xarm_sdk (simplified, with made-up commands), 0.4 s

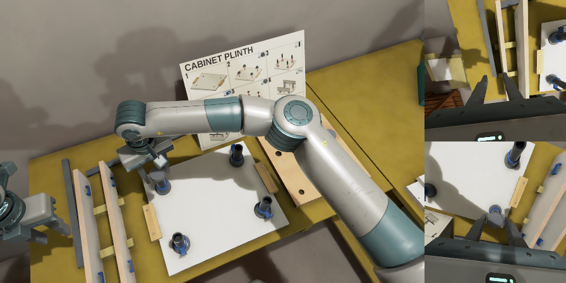R 619 149 122, 0 0 -100, -16 99 0, 53. L 532 423 168, 0 0 -100, 0 -100 0, 44. Base. Camera 245 114 817, 50 -19 -84, -37 -93 -1
right.set_servo_cartesian([618.9, 149.4, 122.0, -179.8, -0.2, -170.8])
right.set_gripper_position(353)
left.set_servo_cartesian([531.7, 423.0, 168.3, 180.0, -0.2, 0.1])
left.set_gripper_position(294)
base.move(0.0, 0.0, 0.0)

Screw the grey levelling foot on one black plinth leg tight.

right.set_servo_cartesian([618.9, 149.4, 122.1, -180.1, 0.1, -110.4])
left.set_servo_cartesian([531.7, 422.8, 168.3, 180.0, -0.2, 0.1])
base.move(0.1, 0.0, 0.0)
